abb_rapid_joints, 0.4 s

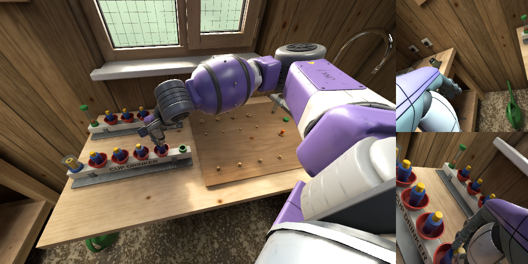R joints 118 62 -100 131 49 -72 77, 469 -184 119, 0 0 -100, 100 0 0, 5, tips 15 35 124, 24 53 125, 6 57 125, -10 43 56. L joints 126 89 -61 121 91 -92 32, 399 361 341, 0 0 -100, -100 0 0, 96, tips 15 12 123, 21 -106 124, 4 -106 125, -13 -107 122. Torso joints 428. Base. Head -44 44. Camera 146 -56 474, 52 -50 -69, -69 -72 0
T_ROB_R: MoveAbsJ [117.6,62.2,-99.7,131.0,48.7,-72.2,77.3], vmax, fine, tool0;
T_ROB_R: g_MoveTo 4.9;
T_ROB_R: Set_thumb [14.9,35.1,124.2];
T_ROB_R: Set_index [23.7,53.1,125.0];
T_ROB_R: Set_middle [5.8,56.9,125.3];
T_ROB_R: Set_ring [-9.9,42.7,55.7];
T_ROB_L: MoveAbsJ [125.9,88.8,-60.6,120.9,90.7,-92.1,32.1], vmax, fine, tool0;
T_ROB_L: g_MoveTo 96.0;
T_ROB_L: Set_thumb [15.1,12.0,123.1];
T_ROB_L: Set_index [21.1,-105.7,124.2];
T_ROB_L: Set_middle [4.0,-106.2,125.3];
T_ROB_L: Set_ring [-12.5,-106.9,121.5];
Set_torso [428.0];
Set_base [0.0,0.0,0.0];
Set_head [-43.8,44.0];

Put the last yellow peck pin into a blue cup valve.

T_ROB_R: MoveAbsJ [117.7,62.3,-99.4,130.9,49.2,-72.3,77.0], vmax, fine, tool0;
T_ROB_R: g_MoveTo 0.0;
T_ROB_R: Set_thumb [14.8,36.3,124.0];
T_ROB_R: Set_index [23.7,52.1,125.1];
T_ROB_R: Set_middle [5.8,56.1,125.6];
T_ROB_R: Set_ring [-9.9,42.5,56.0];
T_ROB_L: MoveAbsJ [126.0,88.7,-60.6,120.9,90.7,-92.2,32.1], vmax, fine, tool0;
